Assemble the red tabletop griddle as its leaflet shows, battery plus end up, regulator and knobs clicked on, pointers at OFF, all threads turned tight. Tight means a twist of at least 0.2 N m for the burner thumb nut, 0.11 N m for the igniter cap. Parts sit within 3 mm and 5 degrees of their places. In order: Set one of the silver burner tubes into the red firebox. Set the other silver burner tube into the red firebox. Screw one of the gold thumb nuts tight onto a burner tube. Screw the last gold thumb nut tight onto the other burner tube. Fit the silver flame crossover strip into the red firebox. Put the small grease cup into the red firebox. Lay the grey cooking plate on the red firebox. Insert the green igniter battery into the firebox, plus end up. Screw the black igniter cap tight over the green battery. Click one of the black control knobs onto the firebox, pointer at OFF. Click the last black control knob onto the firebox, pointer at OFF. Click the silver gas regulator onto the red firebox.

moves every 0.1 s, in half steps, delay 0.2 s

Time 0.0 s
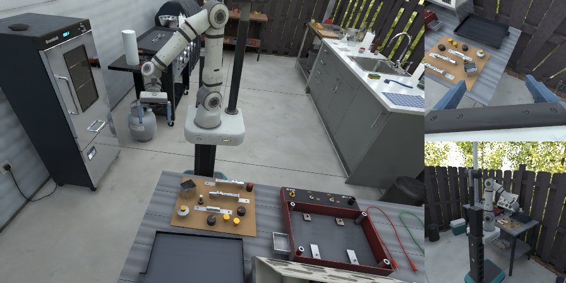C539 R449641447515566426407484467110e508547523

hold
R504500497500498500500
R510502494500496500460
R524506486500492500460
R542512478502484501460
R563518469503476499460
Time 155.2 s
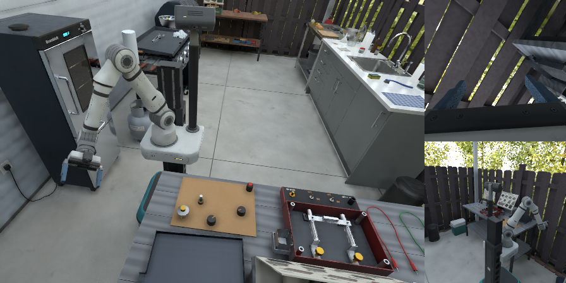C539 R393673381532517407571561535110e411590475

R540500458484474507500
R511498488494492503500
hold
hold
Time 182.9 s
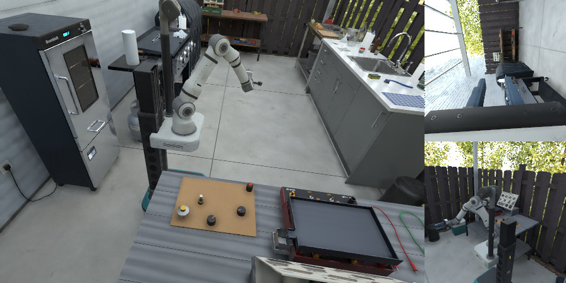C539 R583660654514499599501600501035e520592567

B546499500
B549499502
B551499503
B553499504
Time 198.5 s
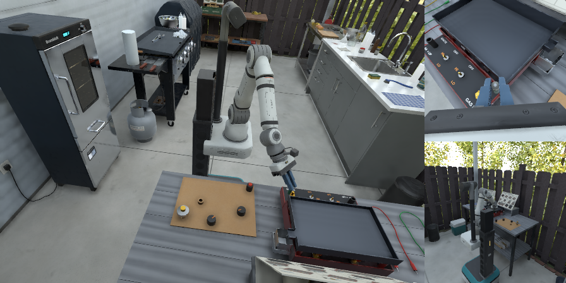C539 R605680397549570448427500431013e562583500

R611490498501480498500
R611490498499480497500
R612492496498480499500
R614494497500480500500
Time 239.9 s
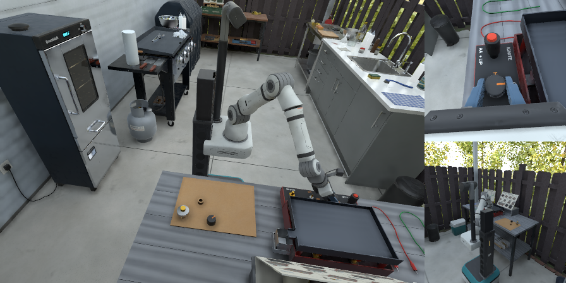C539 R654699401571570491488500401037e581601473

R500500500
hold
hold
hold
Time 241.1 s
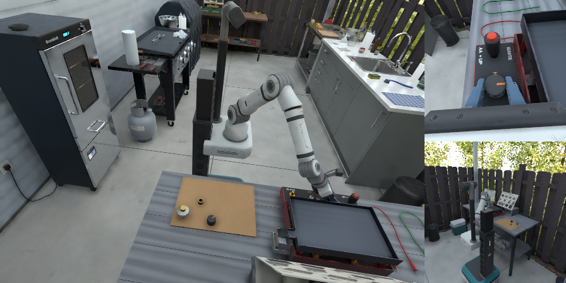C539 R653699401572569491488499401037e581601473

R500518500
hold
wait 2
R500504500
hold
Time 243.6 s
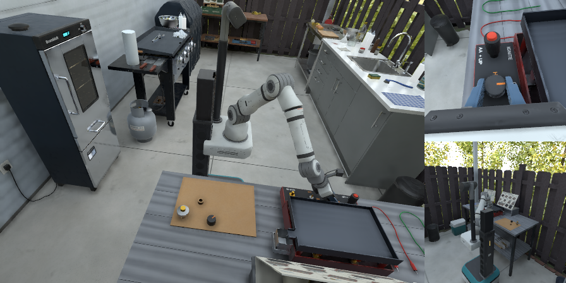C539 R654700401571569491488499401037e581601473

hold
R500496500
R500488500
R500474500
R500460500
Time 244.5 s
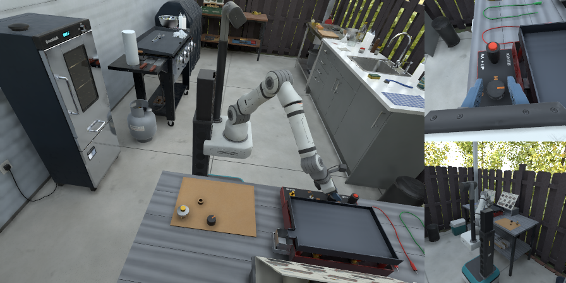C539 R654691401571569491488499401045e580598476

R439452486478484511500
R417462485472476514500
R401474481467470518500
R394486480468468521500
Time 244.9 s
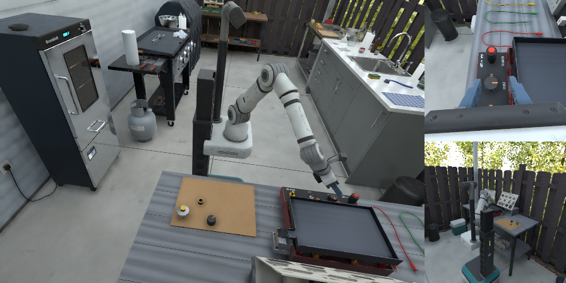C539 R643678399568572488498485401051e572592483

R393494482469468522500
R392500481470468525500
R392502481472466526500
R392502481476466526500
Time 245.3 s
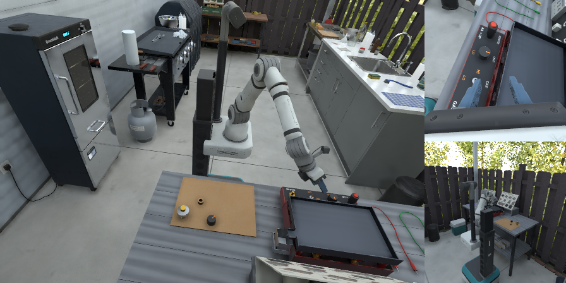C539 R623675395561578485521466409051e566590485

R390502480478466527500
R389502481478466527500
R391502482480464528500
R392504481483464527500
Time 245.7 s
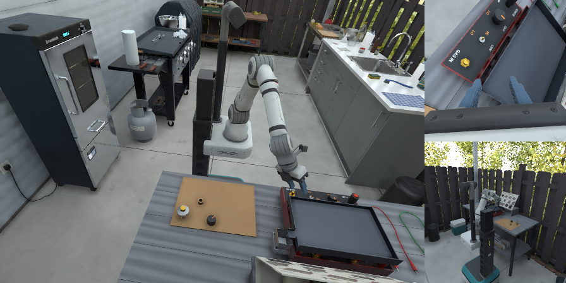C539 R596675390548586483554456428051e558589486

R390504480484464528500
R390502480484464528500
R389502481487462527500
R389502481491462529500
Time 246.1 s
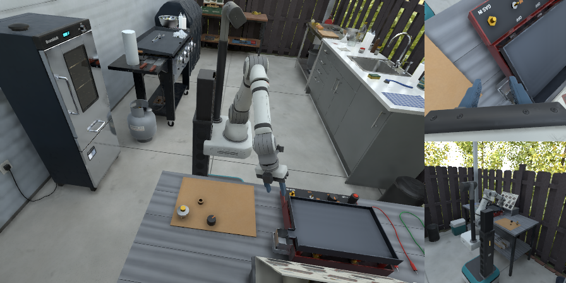C539 R572676386534592482579461452051e552589484

R390504480492462530500
R393506482495462529500
R397516484499464527500
R403534485503466523500
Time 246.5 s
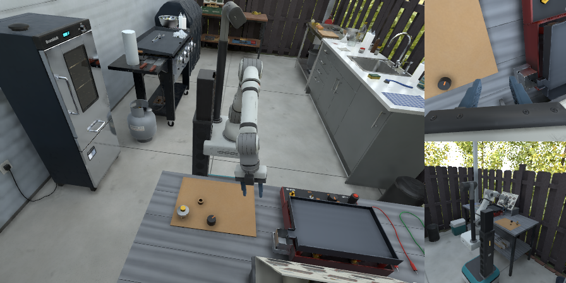C539 R548676382519597483595478480051e547592480

R413552488507468520500
R422568488511472518500
R433576492513476514500
R443576496515478511500
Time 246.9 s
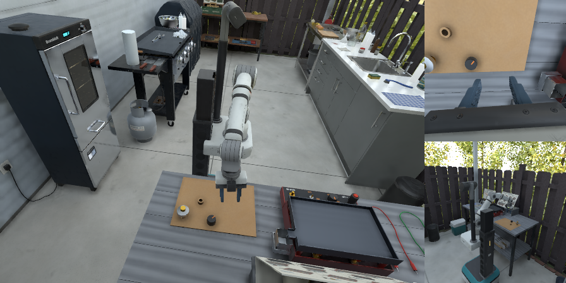C539 R527685379507599489600494505051e540599471

R456562496511482509500
R470542497506488506500
R482524499503494502500
R493510501502498501500
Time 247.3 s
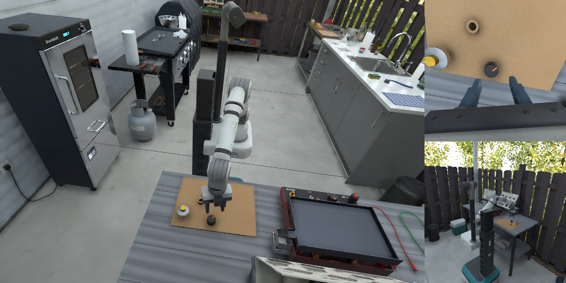C539 R516700378500600499598500520051e536608462

hold
hold
hold
R503506499
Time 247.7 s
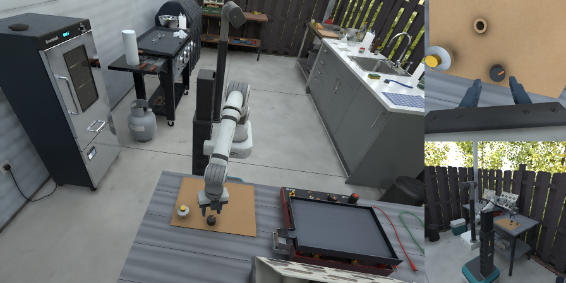C539 R514702378500600500598500521051e536609462

R503514499
R504526500
R505534498
R505536498
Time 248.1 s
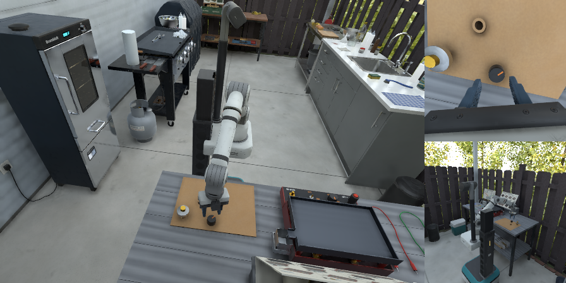C539 R514704378500600500598500521051e536610461

R503536499
R502536501
R500534500
R500524500
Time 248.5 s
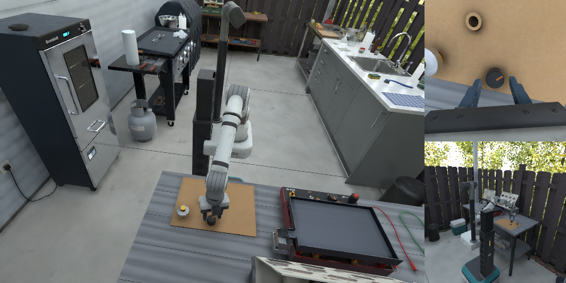C539 R515711378500600500598500521051e536612459

R500514500
hold
hold
hold
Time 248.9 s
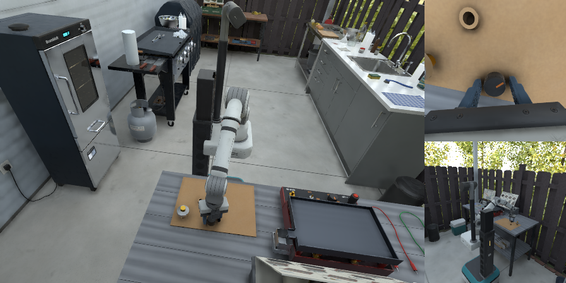C539 R515717378500600500598500521051e535614457

R500500500500498500460
R500500500500498500460
R500500500500500500460
R500500500500500500460
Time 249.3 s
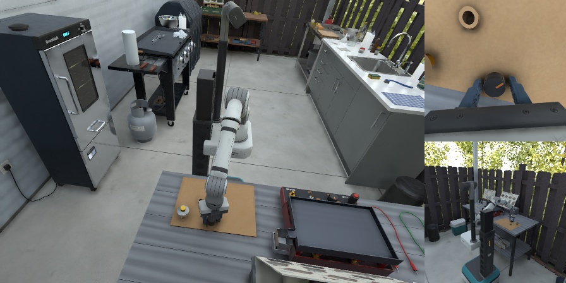C539 R515717378500600500598500522041e535614457

hold
hold
R500498500
R500492500500502500500
R500482500
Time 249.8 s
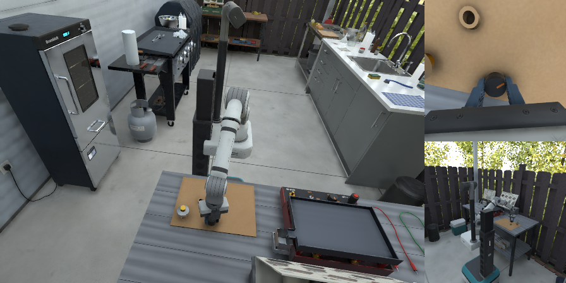C539 R515717378500600500598500522036e535614457

R506464501500504500500
R513444501500508500500
R525426505500516500500
R537416507500524500500
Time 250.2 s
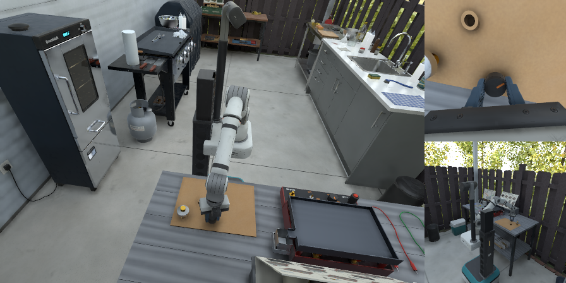C539 R517709378500600500598500518036e536611460

R549410511500530500500
R557408513500534500500
R565418516500540500500
R575432517500546500500
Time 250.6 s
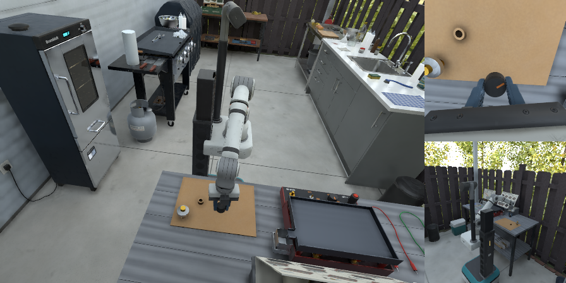C539 R525693380500600500600500500036e540604465

R588454519502552501500
R597472522501558498500
R604488524501564498500
R605494525500566500500
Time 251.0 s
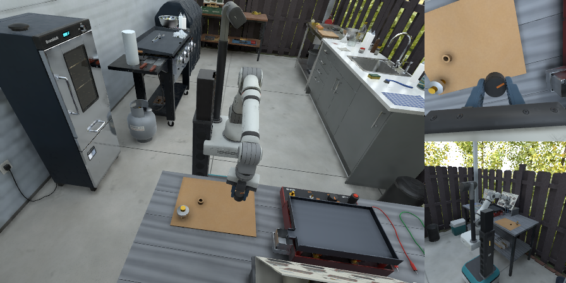C539 R545679385500600500591500459036e551596474

R606498523500566500500
R605500525500566500500
R605500525500566500500
R607500526498568499500
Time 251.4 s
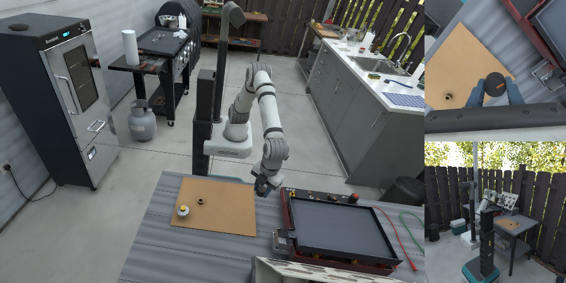C539 R566679389500600500565500424036e557594477

R608500524498568499500
R606500523501566498500
R606500523501566498500
R605502525498566499500
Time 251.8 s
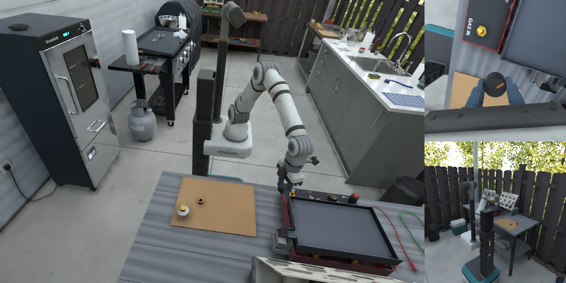C539 R592679395500600500514500401036e568592481

R607506526498566499500
R605514525500566500500
R596524521501560498500
R582530518499552497500
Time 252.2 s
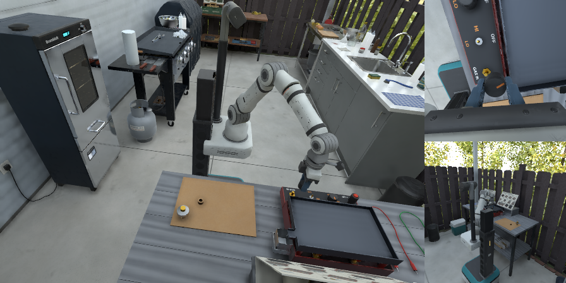C539 R615680401500600500465500406036e578594481

R557538513498538499500
R535546508500522500500
R515548506501510498500
R503542502
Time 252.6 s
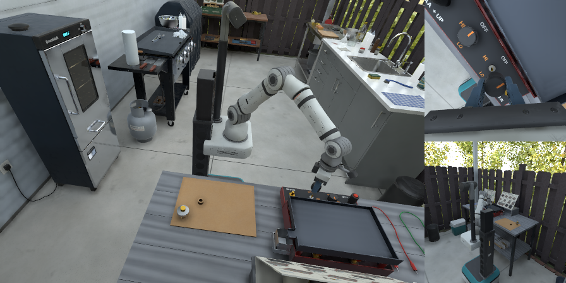C539 R629689404501600500440500420036e585598480

R499530502500500500500
R500518500
R500508500
hold
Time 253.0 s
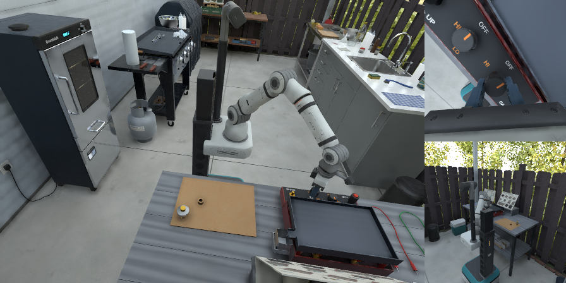C539 R629696404501600500439501421036e586599478

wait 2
R500500500
R498504499
R497506501500498500500
R497506501
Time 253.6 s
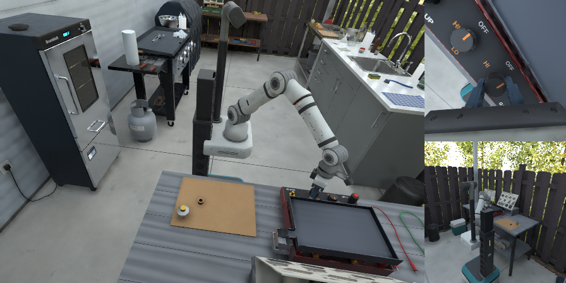C539 R629696404501600500439501421036e586600478

R500506500
R500506500
R500508500
R499508502
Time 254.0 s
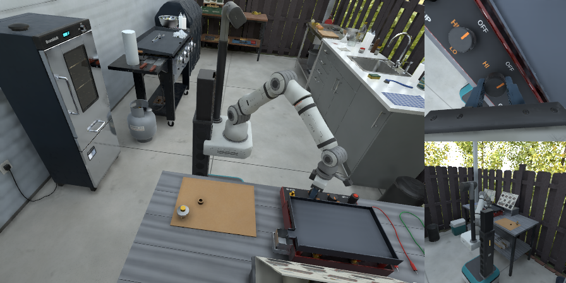C539 R629698404501600500439501421036e586600477

R500500500
hold
hold
hold
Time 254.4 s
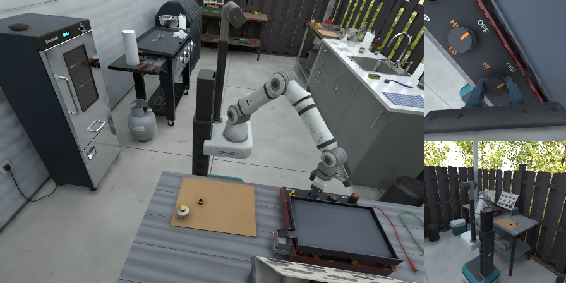C539 R629698404501600500439501421036e586600477

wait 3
R498502499
R498504499
R498506499499500502500
R498508499
R498508499
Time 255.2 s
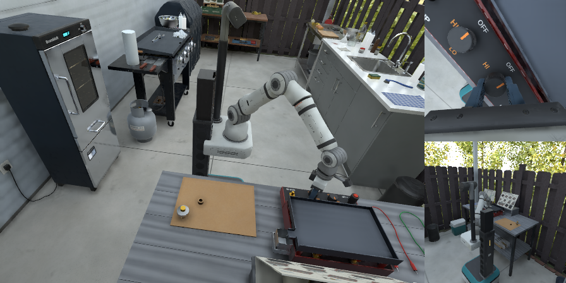C539 R629699404501600500439501421036e586600477

R498506499
R498506499
hold
R498504499
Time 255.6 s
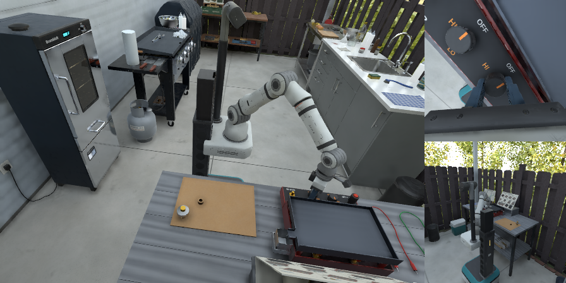C539 R629700404501600499439500421036e587601477

hold
R498504499
R498504499
R498504499
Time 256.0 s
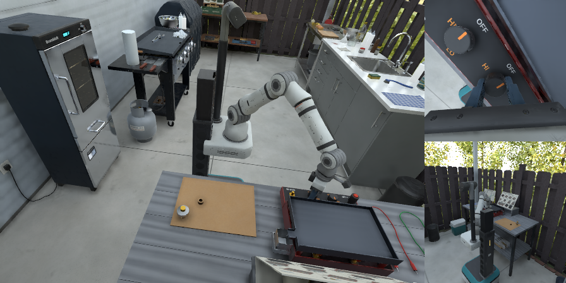C539 R629701404501600500439500421036e587601476

R498502499
R498504499
R498506499
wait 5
R499506497
R497506498
R496506500
R497508501
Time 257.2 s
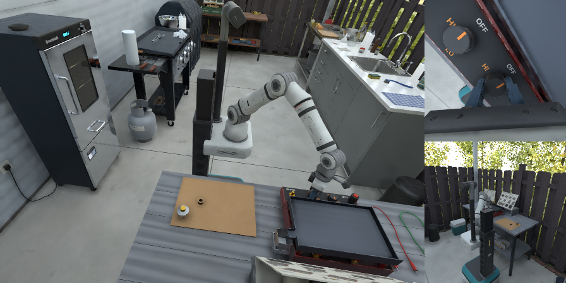C539 R629702404501600499439500421036e587601476

R497506501
hold
R498506503
R501508503
R502506501
R501506498
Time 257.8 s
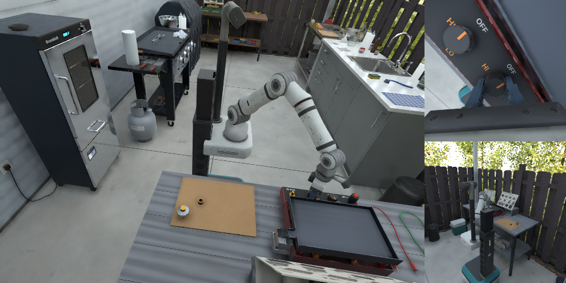C539 R629702404501600499439500421036e587601476

R503508499
R504508497
R502506497
R500506496
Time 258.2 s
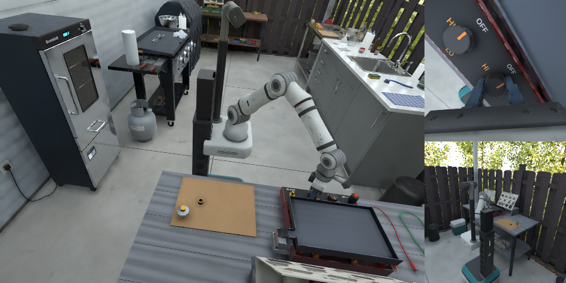C539 R629702404501600499439500421036e587601476

hold
R498506495
R497506494
R494506494
hold
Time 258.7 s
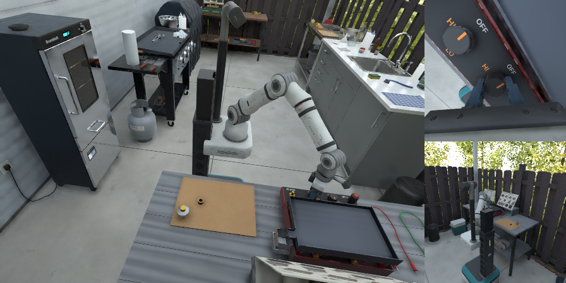C539 R629702404501600500439500421036e587601476

R493506496
R492506498
R496506500
R497506501
R501506503
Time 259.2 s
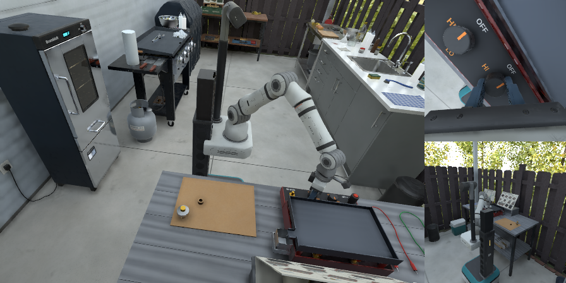C539 R629702404502600499439500420036e587601476

R503508504
hold
R503506502
R503506504
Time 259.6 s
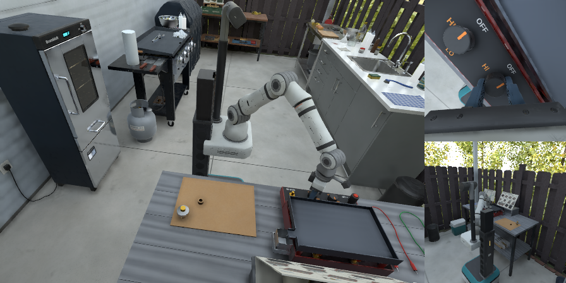C539 R629702404501600499439500421036e587601476

hold
R502508505
hold
R505506507
hold
R507508508
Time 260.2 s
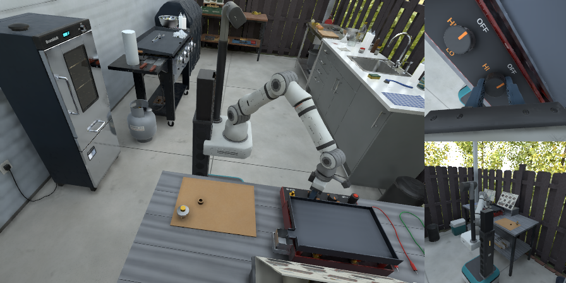C539 R629702404501600499439499421036e587601477

R509508509
R502500501500500500500
hold
hold
hold
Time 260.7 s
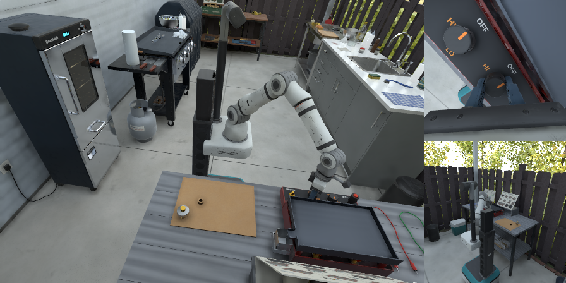C539 R629701404500600498439499421036e587601477

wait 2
R502506501
R502510501
R502514501
R502518501
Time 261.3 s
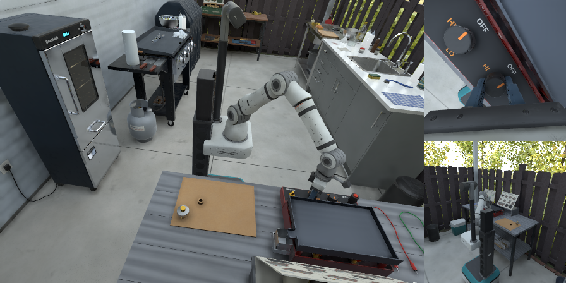C539 R629702404501600498439499421036e587601477

hold
R502518501
R502518501
hold
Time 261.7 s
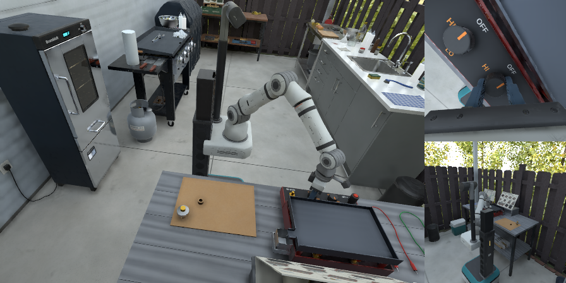C539 R629702404501600498439499421036e587601476

hold
R502504501
R502506501
R502504501
R502502501
hold
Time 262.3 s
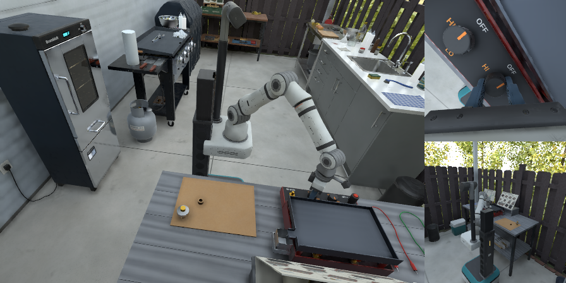C539 R629702404501600498439499421036e587601477

hold
R502500501
R502498501
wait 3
R502500501
R502506501
R502512501
R502516501
R502520501
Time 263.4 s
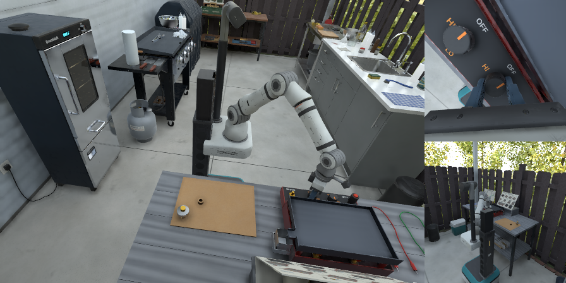C539 R629702404501600498439499421036e587601476

hold
R502522501
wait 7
R502504501
R502506501
R501504503
